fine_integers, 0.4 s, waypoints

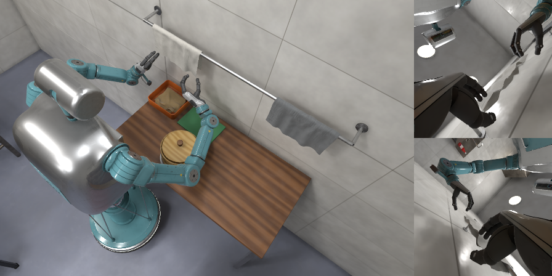R 581 -92 333, 78 54 31, -62 68 40, 40, tips 15 20 125, 21 75 126, 4 75 125. L 579 138 341, 79 -30 53, 61 40 -68, 39, tips 15 -20 124, 21 -74 125, 4 -74 126. Base. Camera -130 -669 1372, 42 27 -87, 62 -78 6
58143,-9212,33319,-1119,13068,8891,3974,1464,1980,12491,2124,7451,12550,357,7457,12544,57921,13757,34121,-3091,10325,-11808,3937,1523,-1967,12418,2110,-7403,12544,362,-7406,12568,0,0,0

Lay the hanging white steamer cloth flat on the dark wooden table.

58281,-8604,37788,-1122,13060,8891,3939,1473,1984,12495,2121,7458,12548,360,7463,12540,57814,13063,39397,-3080,10323,-11811,3965,1534,-1942,12420,2107,-7408,12541,365,-7411,12564,3,-11,-1
